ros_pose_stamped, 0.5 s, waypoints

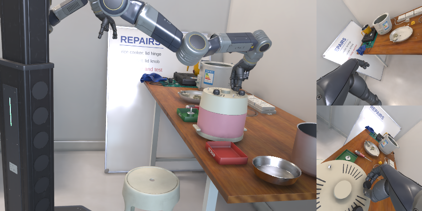R 548 -514 208, 0 0 -100, 76 65 0, 18, tips 16 31 124, 23 65 125, 5 63 125, -10 43 56, -22 42 51. L 514 216 348, 0 0 -100, -100 0 0, 96, tips 15 12 123, 23 -106 124, 6 -106 125, -10 -40 66, -21 -39 60. Base. Camera -701 -907 460, 81 51 -28, 55 -83 9
right_pose: {position: {x: 0.5478, y: -0.5136, z: 0.2079}, orientation: {x: -0.420, y: -0.908, z: -0.001, w: 0.001}}
right_gripper: {position: 0.0180}
right_thumb: {thumb_x: 0.0158, thumb_y: 0.0311, thumb_z: 0.1242}
right_index: {index_x: 0.0232, index_y: 0.0653, index_z: 0.1251}
right_middle: {middle_x: 0.0054, middle_y: 0.0629, middle_z: 0.1251}
right_ring: {ring_x: -0.0104, ring_y: 0.0432, ring_z: 0.0558}
right_little: {little_x: -0.0221, little_y: 0.0421, little_z: 0.0510}
left_pose: {position: {x: 0.5136, y: 0.2163, z: 0.3482}, orientation: {x: 0.707, y: -0.707, z: -0.001, w: 0.001}}
left_gripper: {position: 0.0960}
left_thumb: {thumb_x: 0.0151, thumb_y: 0.0123, thumb_z: 0.1230}
left_index: {index_x: 0.0232, index_y: -0.1055, index_z: 0.1243}
left_middle: {middle_x: 0.0059, middle_y: -0.1062, middle_z: 0.1253}
left_ring: {ring_x: -0.0100, ring_y: -0.0403, ring_z: 0.0664}
left_little: {little_x: -0.0210, little_y: -0.0386, little_z: 0.0599}
base: {forward: 0.0000, left: 0.0000, turn_left: 0.000}

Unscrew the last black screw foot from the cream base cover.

right_pose: {position: {x: 0.5477, y: -0.5137, z: 0.2078}, orientation: {x: -0.407, y: -0.913, z: -0.001, w: 0.000}}
right_gripper: {position: 0.0032}
right_thumb: {thumb_x: 0.0154, thumb_y: 0.0389, thumb_z: 0.1222}
right_index: {index_x: 0.0232, index_y: 0.0610, index_z: 0.1240}
right_middle: {middle_x: 0.0054, middle_y: 0.0588, middle_z: 0.1242}
right_ring: {ring_x: -0.0106, ring_y: 0.0435, ring_z: 0.0555}
right_little: {little_x: -0.0217, little_y: 0.0421, little_z: 0.0511}
left_pose: {position: {x: 0.5140, y: 0.2170, z: 0.3479}, orientation: {x: 0.707, y: -0.707, z: -0.001, w: 0.001}}
left_thumb: {thumb_x: 0.0151, thumb_y: 0.0120, thumb_z: 0.1231}
left_index: {index_x: 0.0231, index_y: -0.1057, index_z: 0.1242}
left_middle: {middle_x: 0.0060, middle_y: -0.1062, middle_z: 0.1253}
left_ring: {ring_x: -0.0101, ring_y: -0.0396, ring_z: 0.0664}
left_little: {little_x: -0.0207, little_y: -0.0385, little_z: 0.0599}
